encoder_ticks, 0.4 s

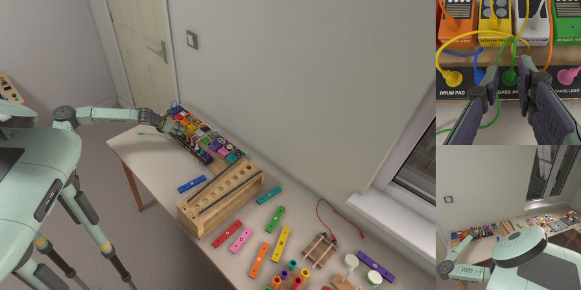R joints -26 96 93 111 118 54 -51, 750 -348 97, 48 -49 -73, -71 -70 0, 22. Torso joints 571. Base. Camera -392 -653 1108, 71 5 -70, 7 -100 -1
1753,3138,3104,3310,3388,2664,1467,22,571,0,0,2048

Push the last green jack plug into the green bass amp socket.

1683,3207,3010,3185,2975,2788,1957,22,571,0,0,2048
